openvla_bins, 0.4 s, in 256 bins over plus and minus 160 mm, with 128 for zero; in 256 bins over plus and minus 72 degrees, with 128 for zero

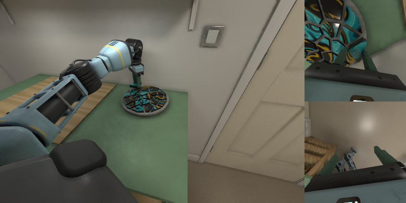R 459 377 -28, -1 79 61, 35 58 -74, 110. L -93 -111 715, 0 79 62, -50 -53 68, 46. Base. Head 40 38. Camera 422, 0 -79 -61

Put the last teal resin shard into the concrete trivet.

128 128 128 128 128 128 255 131 133 133 128 127 128 84 128 128 128 128 128
